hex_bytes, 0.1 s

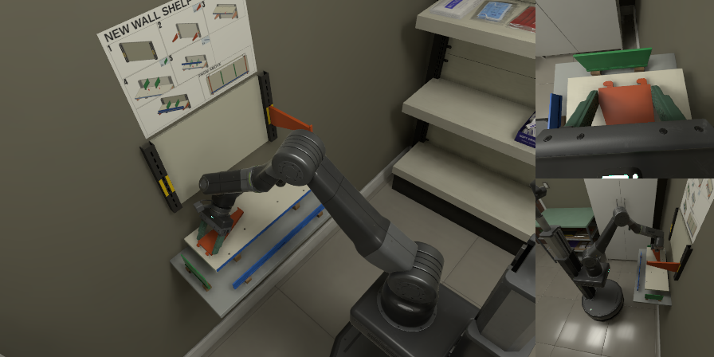R -329 1016 705, -44 79 -43, -69 1 72, 75. Base. Camera 1858, -9 72 69, 99 13 0

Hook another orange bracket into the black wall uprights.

8427EA7AF800800800699800800800
